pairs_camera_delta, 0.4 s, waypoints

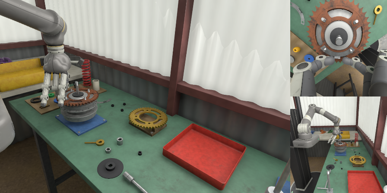R -357 -17 824, -4 90 43, 7 44 -90, 20, tips 0 -23 158, 30 122 159, 0 20 161, -30 123 158. Base. Camera 1243, 5 -90 -44

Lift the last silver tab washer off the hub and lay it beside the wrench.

position x=+0 y=+0 z=+1 grip=-14 thumb thumb_x=+0 thumb_y=+6 thumb_z=+0 index index_x=+0 index_y=+2 index_z=-2 middle middle_x=+0 middle_y=-9 middle_z=+0 ring ring_x=+0 ring_y=+3 ring_z=-2 | base forward=+0 left=+0 turn_left=+0.0
